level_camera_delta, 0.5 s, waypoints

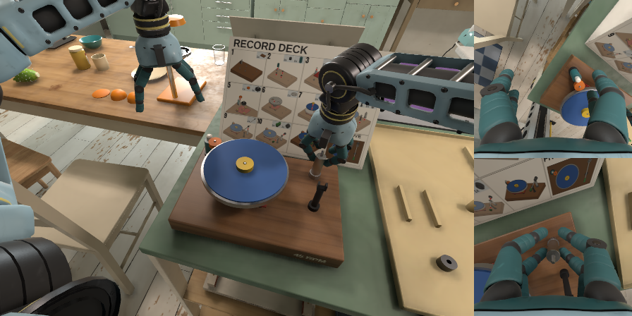R 198 376 381, 13 97 22, 85 0 -53, 14, tips 19 -15 131, 19 15 131, -19 16 132, -19 -16 131. L -151 279 461, 0 100 0, 95 0 31, 112, tips 19 66 131, 19 -66 131, -19 -66 131, -19 66 131. Base. Camera 490, 0 72 70, 100 0 0

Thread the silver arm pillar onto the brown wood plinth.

R507498484500636499501t500500500i500500500m500478490r500521491 L500500500i500500500m500500500 B500500500
